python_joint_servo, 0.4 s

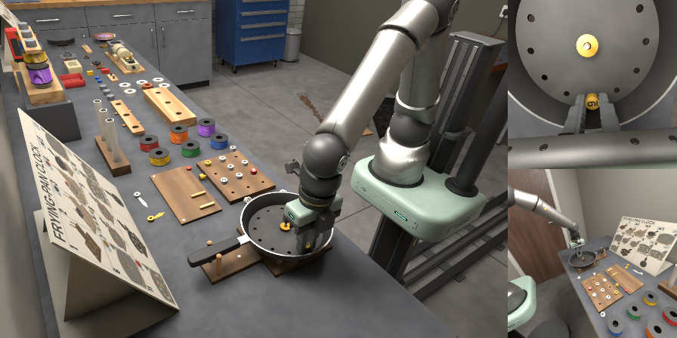R joints -17 25 -2 107 1 48 104, 512 126 52, 0 -1 -100, -100 0 0, 17. Torso joints 452. Camera 915 482 600, -48 -67 -57, -84 54 6
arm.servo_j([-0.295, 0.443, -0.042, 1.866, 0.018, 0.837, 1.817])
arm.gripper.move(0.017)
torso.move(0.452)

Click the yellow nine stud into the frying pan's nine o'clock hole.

arm.servo_j([-0.296, 0.451, -0.042, 1.869, 0.019, 0.824, 1.817])
arm.gripper.move(0.000)
